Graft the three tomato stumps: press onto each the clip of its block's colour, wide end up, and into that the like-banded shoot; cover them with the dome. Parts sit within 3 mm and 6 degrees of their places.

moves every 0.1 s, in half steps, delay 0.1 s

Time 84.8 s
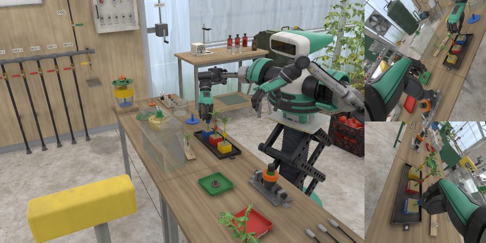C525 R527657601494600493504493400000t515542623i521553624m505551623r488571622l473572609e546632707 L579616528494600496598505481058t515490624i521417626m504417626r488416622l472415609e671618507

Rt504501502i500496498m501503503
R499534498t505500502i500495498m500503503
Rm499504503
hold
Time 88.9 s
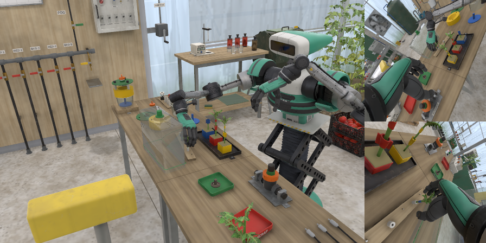C525 R498670561481597485562500422056t515511625i521583626m504583625r488584622l472585609e536639651 L578617528494600496598505481058t515490624i521417626m504417626r488416622l472415609e671618507

hold
hold
hold
hold
Rt505513500i500492500m500510500r500510500l502501500
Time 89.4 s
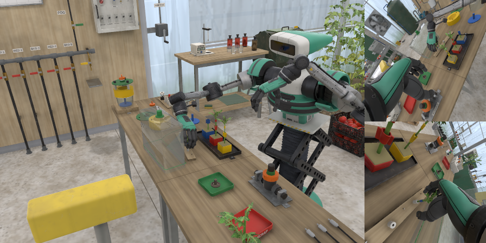C525 R498671561481597485562500422056t515511625i521583626m504583625r488584622l472585609e536640651 L578617528494600496598505481058t515490625i521417626m504417626r488416622l472415609e671618507

Rt504515501i502495501
Rt503514500i502495501m500508500l501501500
Rt501514500i501495501l500502500
Rt501512499i500494500
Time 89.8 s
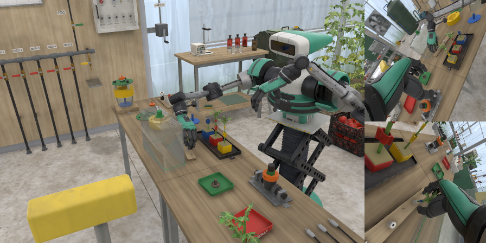C525 R498671561481597485562500422041t519528625i523575627m504593625r488594622l474587609e536640651 L578617528494600496598505481058t515490625i521417626m504417626r488416622l472415609e671618507

Ri500493500l500503499
Ri499493500l499504499
Rt500501500i499493499
Ri499492499
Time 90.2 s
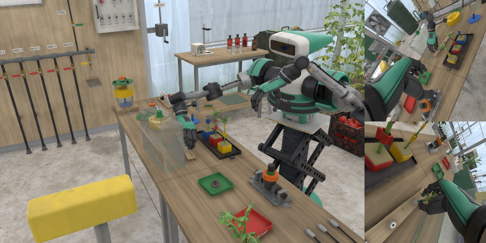C525 R498671561481597485562500422029t520536624i522566627m504593625r488594622l473592608e536640651 L578617528494600496598505481058t515490624i521417626m504417626r488416622l472415609e671618507

Ri500492498l500503499
Ri500493499
Ri499493498
Rt500501500i499496499
